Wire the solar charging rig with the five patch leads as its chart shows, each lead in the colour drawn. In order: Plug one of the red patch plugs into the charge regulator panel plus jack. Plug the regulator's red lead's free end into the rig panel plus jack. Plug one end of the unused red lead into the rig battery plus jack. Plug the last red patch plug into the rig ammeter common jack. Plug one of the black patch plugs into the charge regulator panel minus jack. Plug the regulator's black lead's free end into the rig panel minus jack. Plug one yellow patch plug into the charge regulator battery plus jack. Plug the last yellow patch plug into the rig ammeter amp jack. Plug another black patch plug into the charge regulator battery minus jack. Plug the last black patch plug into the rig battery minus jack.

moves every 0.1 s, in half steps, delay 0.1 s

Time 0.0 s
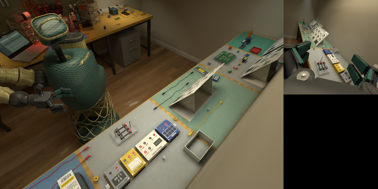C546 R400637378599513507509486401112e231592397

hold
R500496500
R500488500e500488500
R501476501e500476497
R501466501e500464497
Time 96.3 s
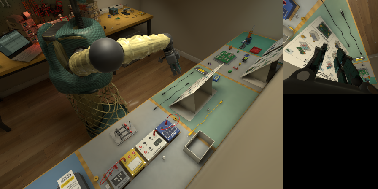C546 R556652452542591494517498598032e469564360

hold
hold
R500500500
hold
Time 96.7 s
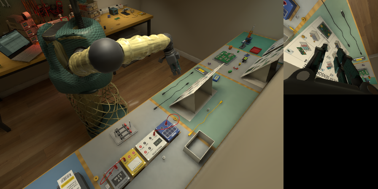C546 R556652452542591494518498598032e469564360

R500496500
R499482499493496504500
R495470494486494508500
R490478487477490508500
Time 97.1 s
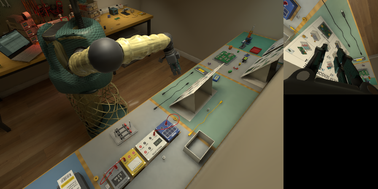C546 R556651451541591493517500599032e469563360

R486496480470486506505
R484516474467484506500
R481530471467484506509
R481536471467484509500
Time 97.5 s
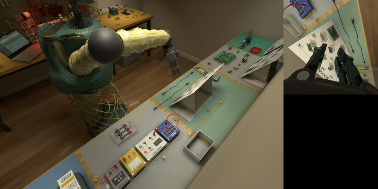C546 R554649447538590478507521598037e469557365

R482534473468484513504
R482532475471482516500
R482532475474482519504
R484528477477484522500
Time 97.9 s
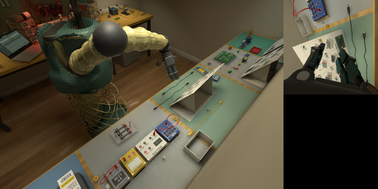C546 R550657441534586462491543590045e473555371

R485526478479484525505
R485524478482484528500
R484524480484486529500
R482524478485488531500e522512512
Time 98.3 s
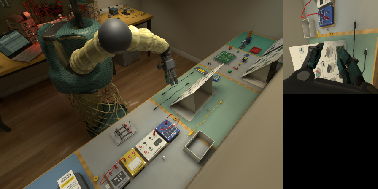C546 R547663435524584452472553580054e476555375

R482524478486490532500
R478526477486494532500
R472530477488498534500
R471532478488504534500
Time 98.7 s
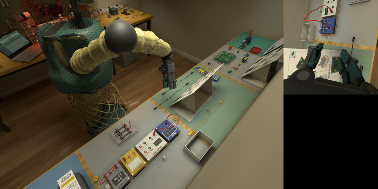C546 R542669430508583444453553571054e481557378

R471534481488508534500
R469536485489510535500
R471534489491512534500
R473532492491512534500
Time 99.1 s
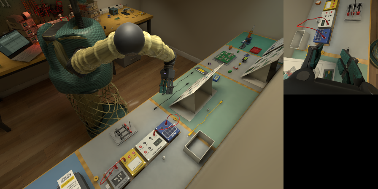C546 R536676426485576437444546569054e488562383

R476530495495510535500
R480528499496508537500
R482530501498506535500
R483532502498506535500
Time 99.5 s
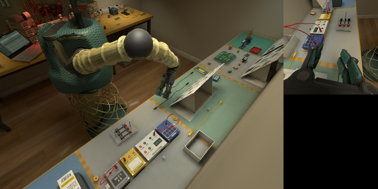C546 R531683424461566435438533571054e497570387

R484532504498506535500
R487534504499506537500
R487540504500504535500
R489548503500504535500
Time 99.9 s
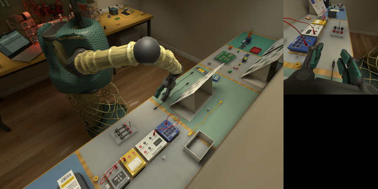C546 R528690425442551437435517574054e505580391

R491552503500504533500
R497546503501502524500
R499532501500500514500
R499516501
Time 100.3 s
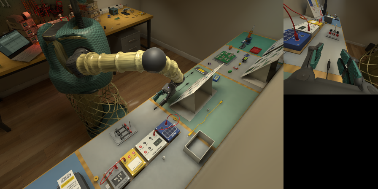C546 R526701425430536438434501575054e512595395

hold
R500500500500500500500
hold
hold
